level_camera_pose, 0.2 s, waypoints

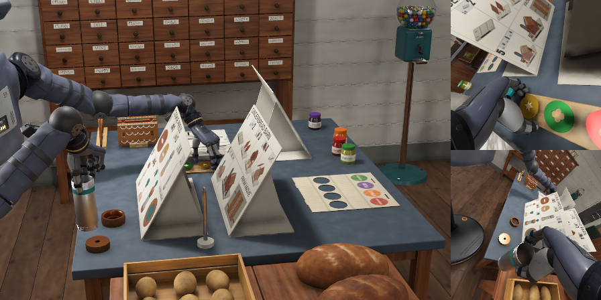R -355 653 1478, 1 100 0, 14 0 99, 46, tips 15 16 124, 24 77 125, 6 76 125, -10 43 56, -22 41 51. L -83 883 2173, 0 100 0, -75 0 66, 70, tips 15 -4 124, 24 -89 125, 6 -89 125, -10 -40 67, -21 -39 60. Camera 1731, 0 36 93, 100 1 0
R411663620501600500514500599046t500500500i500500500m500500500r500500500l500500500 L479721793500600500425500566070t500500500i500500500m500500500r500500500l500500500

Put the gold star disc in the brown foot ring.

R411663620501600500514500599031t502529493i498484497m500486496l501499501 L479721793500600500425500566061t500494500i500505500m501504500l501500500
